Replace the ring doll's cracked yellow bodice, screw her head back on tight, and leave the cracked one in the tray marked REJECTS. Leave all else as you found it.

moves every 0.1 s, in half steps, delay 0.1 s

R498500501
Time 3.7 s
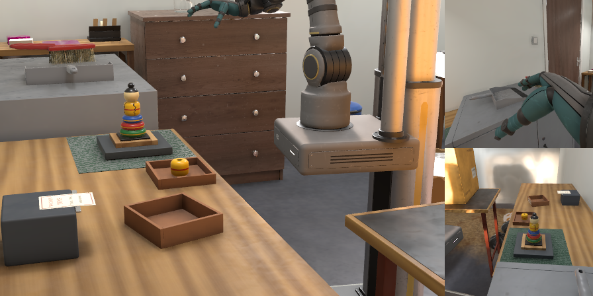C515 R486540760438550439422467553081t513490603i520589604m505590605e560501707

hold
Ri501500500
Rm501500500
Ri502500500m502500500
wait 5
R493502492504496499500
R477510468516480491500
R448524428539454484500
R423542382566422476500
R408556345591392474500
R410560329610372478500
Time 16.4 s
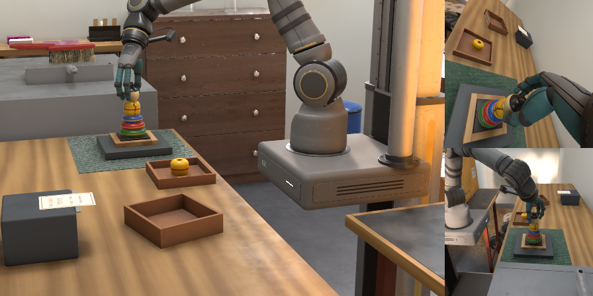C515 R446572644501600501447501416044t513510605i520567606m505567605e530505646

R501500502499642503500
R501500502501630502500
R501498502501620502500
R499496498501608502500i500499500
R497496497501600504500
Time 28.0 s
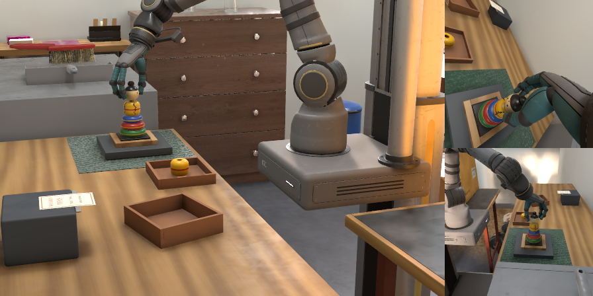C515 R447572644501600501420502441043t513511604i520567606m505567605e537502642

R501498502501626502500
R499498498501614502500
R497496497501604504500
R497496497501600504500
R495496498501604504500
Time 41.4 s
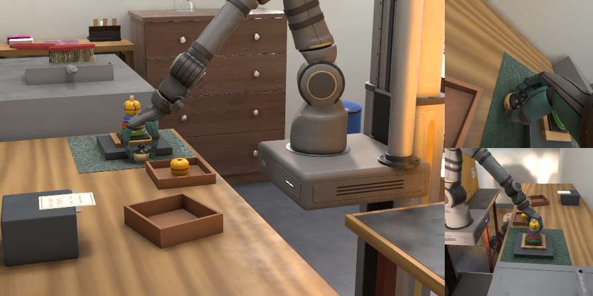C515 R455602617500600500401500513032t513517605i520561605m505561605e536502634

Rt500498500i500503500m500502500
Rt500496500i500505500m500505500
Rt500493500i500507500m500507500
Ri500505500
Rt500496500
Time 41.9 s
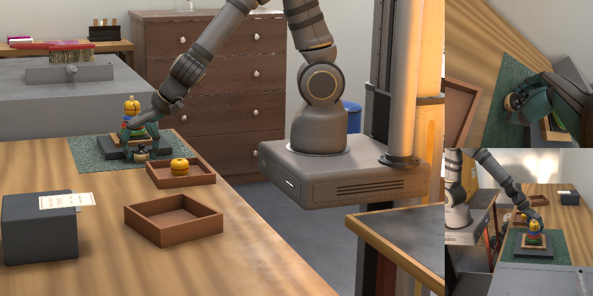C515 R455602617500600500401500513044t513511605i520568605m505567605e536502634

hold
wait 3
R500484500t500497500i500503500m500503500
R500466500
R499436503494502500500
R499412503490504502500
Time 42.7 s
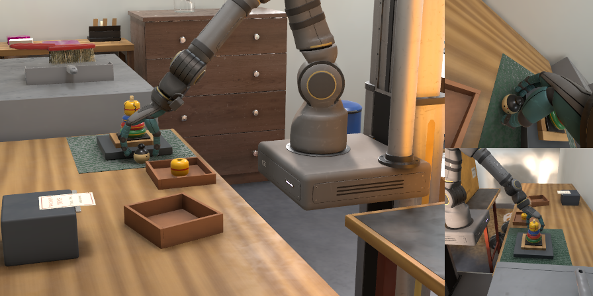C515 R455598617500600500401500514051t513507605i520571605m505571605e539501635

R500388504480508504500
R500374506473510507500
R501368513464512508500
R497370525461512509500
R492390555459512510500
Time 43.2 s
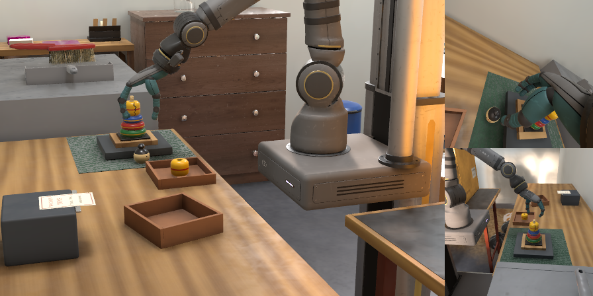C515 R455574619495598482402499521052t513507605i520572605m505571605e555499633

R487416585459512510500
R483454614461512509500
R481486629461512511500
R481514629465512510500
R482530617468512511500
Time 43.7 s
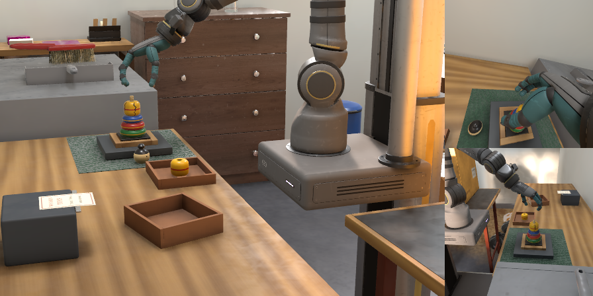C515 R452564638486589457404499530052t513507605i520572605m505571605e556499637

R486534594475510508500
R489530569481508507500
R493518542489506504500
R496510521
hold
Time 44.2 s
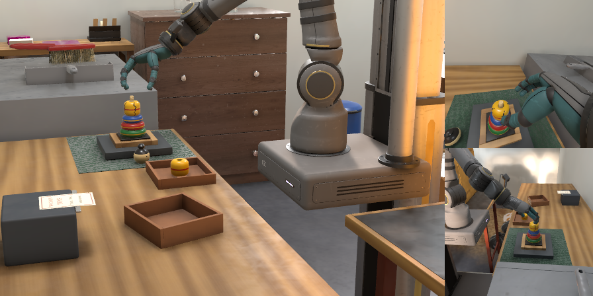C515 R449569652480582447406500535052t513507605i520572605m505571605e548499640

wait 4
R499500498
hold
hold
R496512491t500501500m500499500
R493524483t500507500i500497500m500496500
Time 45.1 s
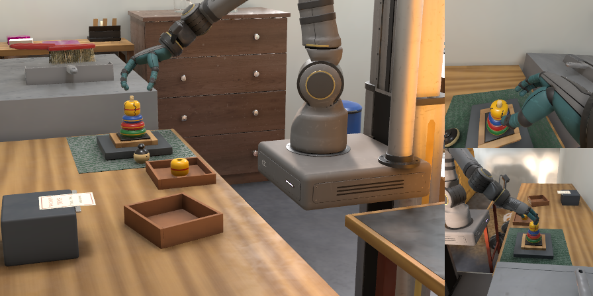C515 R449570652480582447406500535052t513507605i520572605m505571605e548499640

R488542470t500502500i500498500m500498500
R486554465t500505500i500497500m500497500
R486554465t500499500m500499500
R489546472
R494530481
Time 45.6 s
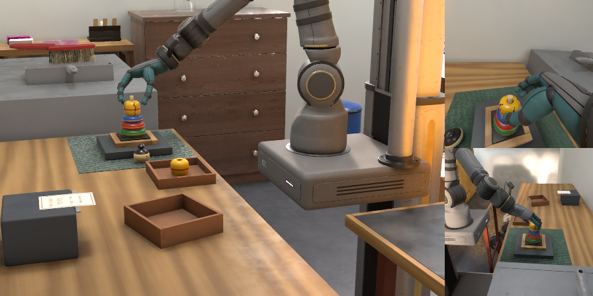C515 R447579645480582447406500535045t513511605i520569605m505568605e543500639

Rm500501500
hold
Rt500502500i500497500m500497500
Rt500505500i500495500m500495500
R497500499i500495500m500495500
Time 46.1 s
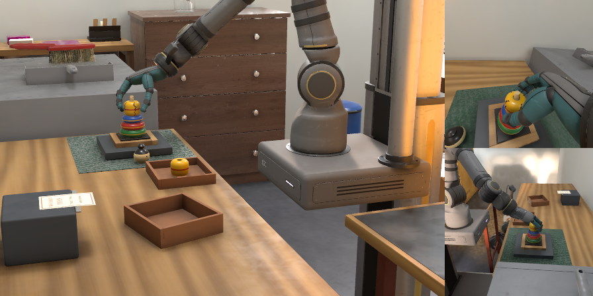C515 R447581644480582447406500535042t513511605i520566605m505566605e542500639

Rt500504500i500495500m500495500
Rt500504500i500495500m500495500
Rt500505500i500495500m500495500
R500500500i500495500m500500499
Rt500502499i500499499m500498499
Rt500509498i499496499m500494498
Rt501517496i499492498m500490498
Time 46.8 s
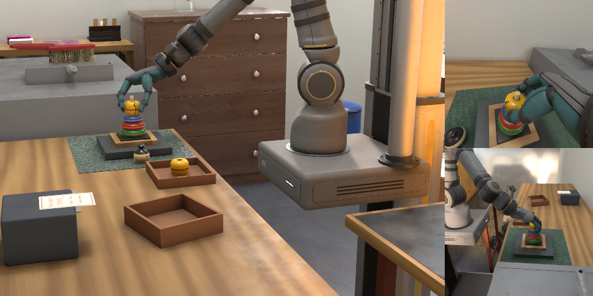C515 R447581644480582447406500535033t513516605i520560605m505562605e542500639

Rt501516497m500491498
hold
hold
R500484500
R500466500
R498442501
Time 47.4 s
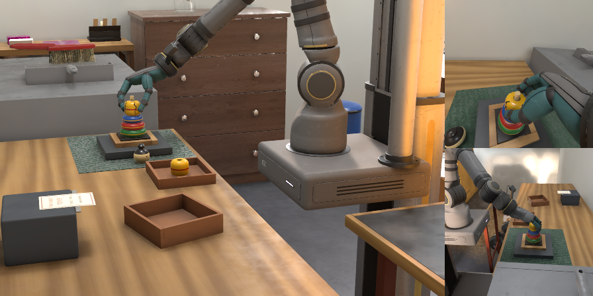C515 R447580644480582447406500535031t513517605i520559605m505561605e543500639

R499424498
R505412481500498500500
R511412457500496500500
R520436421500492500500
R526466393499488498500
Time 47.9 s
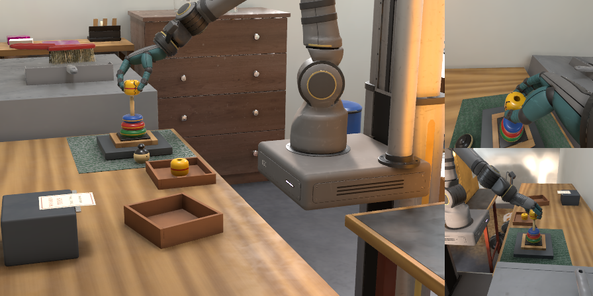C515 R448565640480582447406500534031t513517605i520559605m505561605e553499638

R531494373499484498500t501517496i499492498m500490497
R532510366500482500500t501520495i499491498m500489497
R534518365500482500500t501522494i499490498m500488496
R534520365500482500500
R534520365499482498500
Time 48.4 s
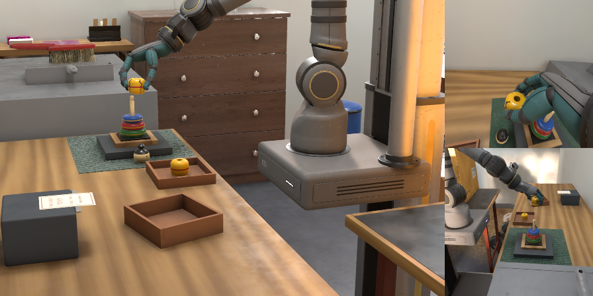C515 R454564615486583445403500524030t513517605i520559605m506561605e560499636

R534520364500482500500t502522494
R534520365500482500500
R532520366498482501500
R534520365497482499500
R534520364497482499500
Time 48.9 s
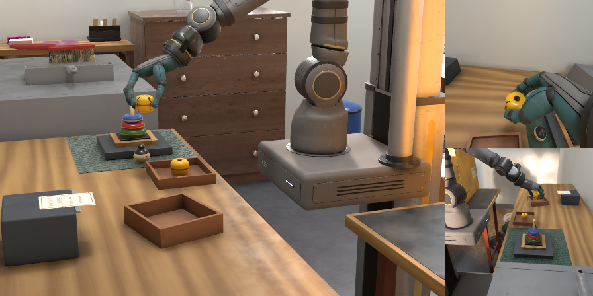C515 R461568588493583444401500512030t513517605i520559605m506561605e558499635

R534520364500482500500
R533518368500482500500
R528516383500484500500
R523512402497486499500
R520510415497488499500
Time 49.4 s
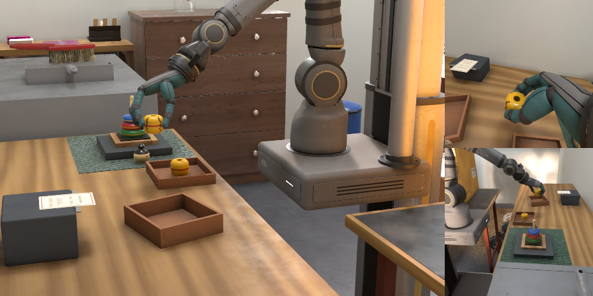C515 R468572563500583444400500500030t513517605i520559605m506561605e551499631

R518512417498490501500e451506492
R521520407498488501500
R524528398498488501500
R527538386498484501500
R529548380498484501500
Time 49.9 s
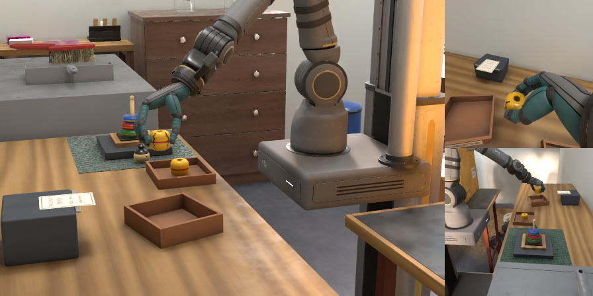C515 R473576545505582444400501491030t513517605i520559605m506561605e540501626

R528556387
R525558397500492500500e459536424
R521550418e466532438
R515538440e473528455
R507522465
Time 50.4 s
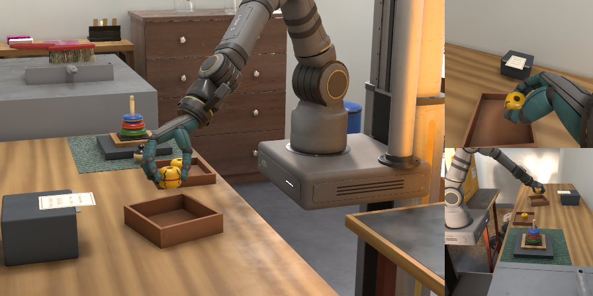C515 R479587524510583445401501484030t513517605i520559605m506561605e532508613

hold
hold
R500498500498500501500
hold
hold
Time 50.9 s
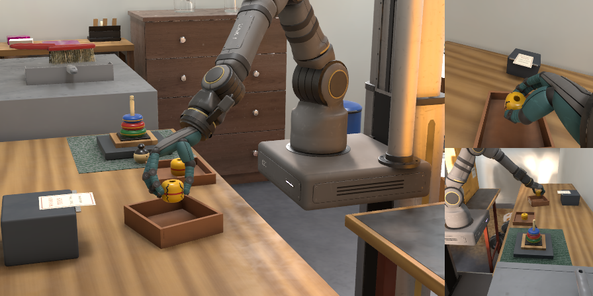C515 R479589521509582444401500484030t513517605i520559605m506561605e531509611

Rt503522494m499489496
hold
R498506505
R495516509
R494534511
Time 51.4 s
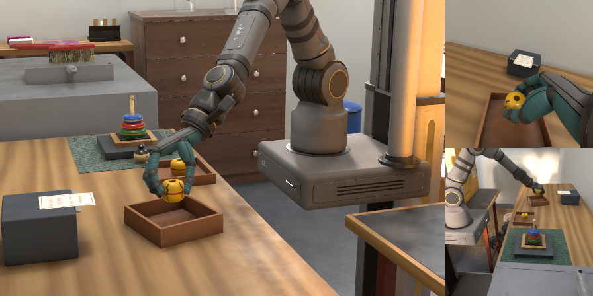C515 R480590521509582444401500484030t515517605i520559605m505560605e531509611

R494550511
R495558509
R498552505e459524495
R499538503t500511498i499495499m500494499e463520500
Rt499500500i500499500m500499500e474514504
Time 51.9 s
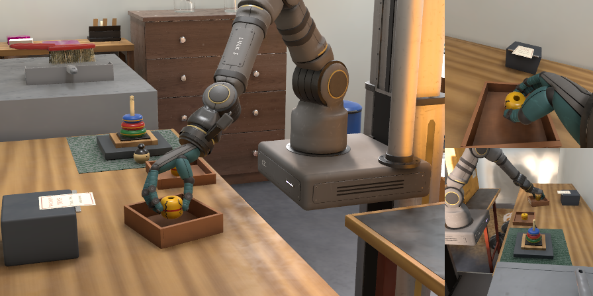C515 R479599522509582444401500484030t515517605i520559605m505560605e525512609

R498510501t500499500i500501500m500501500
Rt500499500i500502500m500502500
Rt500499500i500503500m500503500
Rt500498500i500503500m500503500
R501498502t499495500i500506500m500505500
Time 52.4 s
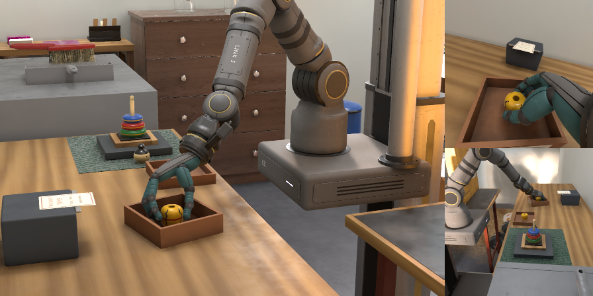C515 R479601522509582444401500484035t514515605i520562606m505563605e523514610

R501498502t499497500m500503500
Rm500502500
R499492503t499500500
R499476503
R498452505
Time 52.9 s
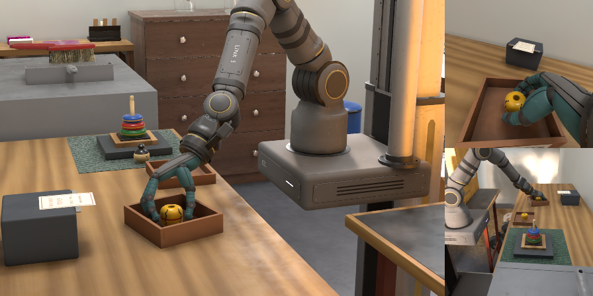C515 R479601522509582444401500485043t513511605i520567605m505567606e524513610

R499424507503498501500
R499400518501494502500t500496500i500505500m500505500
R497388536500488500500
R494398561500484500500
R493428578500484500500
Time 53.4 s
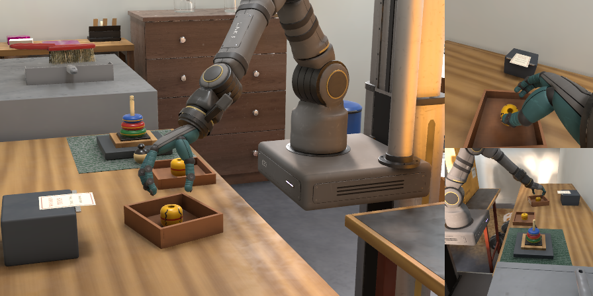C515 R478585526511583445402500481050t513509605i520571606m505571606e533505619

R493458591503484501500
R493480595503484501500
R492492598502486499500e501492588
R493496600502486499500e495500595
R494496608502484499500
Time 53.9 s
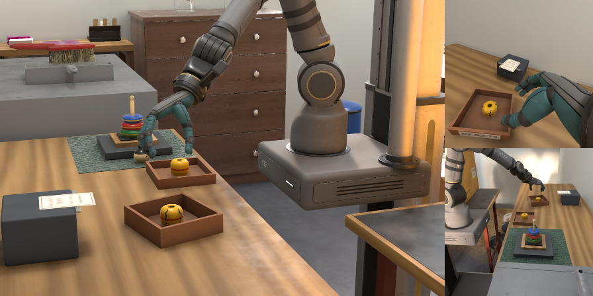C515 R477577544516583447404500472052t513508605i520572605m505572605e534502636

R493496621502482499500
R491494633501480502500
R490494642501480502500
R490506642501480502500
R489522640503480501500
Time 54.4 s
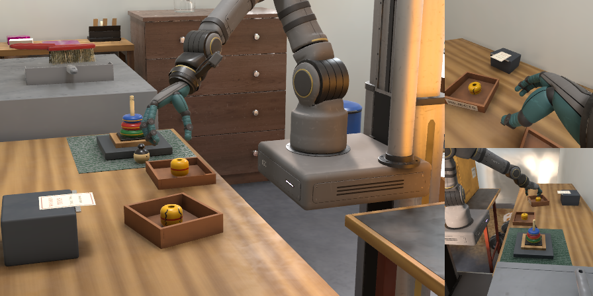C515 R476577568521584450408500461052t513508605i520572605m505572605e532510665

R490540631503480501500
R491554618502482499500
R495556595502486499500
R496550571
R499536546
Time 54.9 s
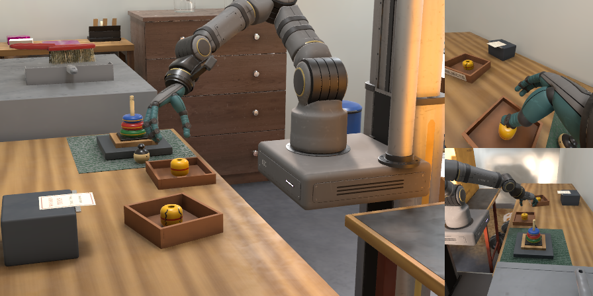C515 R474586592526585454413500450052t513508605i520572605m505572605e534527685

hold
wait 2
R498500501
hold
hold
R499502498m500499500
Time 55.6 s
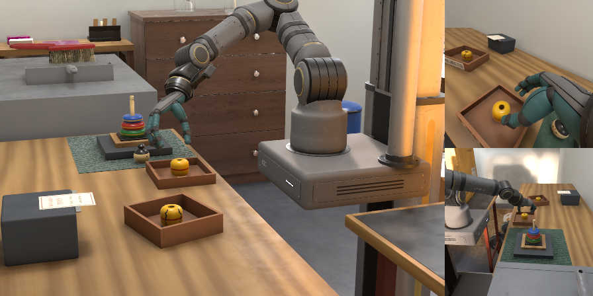C515 R474589596527585455414500449052t513508605i520572605m505572605e535529687

R501512497t500501500
R504526494t500507500i499497500m500496500
R509544485t500501500i500498500m500498500
R514554477t500504500i500498500m500497500
R516554474t500499500i500498500m500499500
R514544477t500502500i500498500m500497500
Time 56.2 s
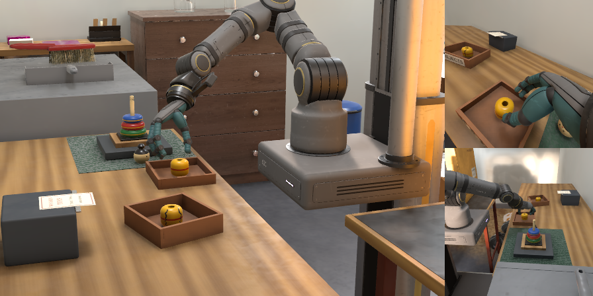C515 R476596594527585455414500449046t513511605i520570605m505568606e531528685

R509528485t500504500i500495500m500495500
R505514491i500495500m500494500
R500506496t500504500i500495500m500494500
Rt499505500i500494500m500494500
Rt499501500i500495500m500497500
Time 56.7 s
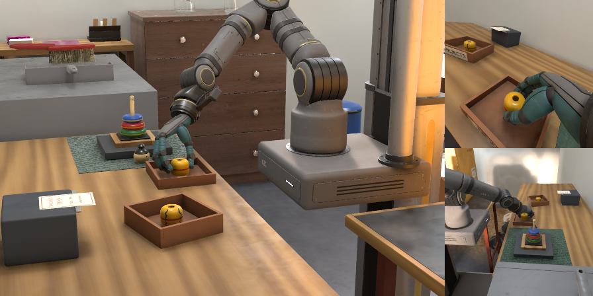C515 R477601591527585455414500449036t513515605i520564606m505562606e529527682

Rt499500500i500494500m500500499
Rt500502499i500499499m500498499
Rt500511498i499496499m500495498
Rt501520496i499493499m500491498
Rt502524494i499490498m500488497
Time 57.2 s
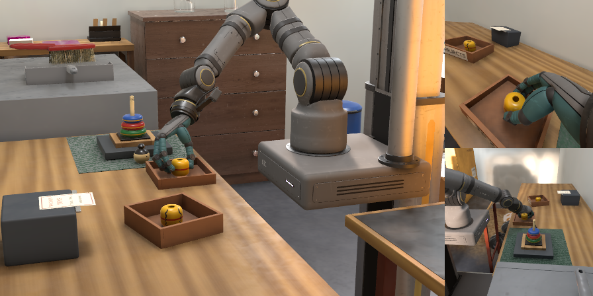C515 R477601591527585455414500449032t513515605i520560605m505561605e529526682

hold
Rt502523494i499489497m499487496
hold
hold
R500484500
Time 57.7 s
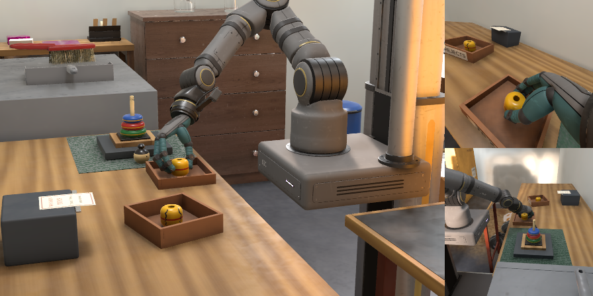C515 R477601591527585455414500449030t513517605i520559605m505560605e529526682

R500464500
R498434501500508500500
R499408503500516500500e557464497
R497388508500530500500e580448485
R495376515500538500500e597442478
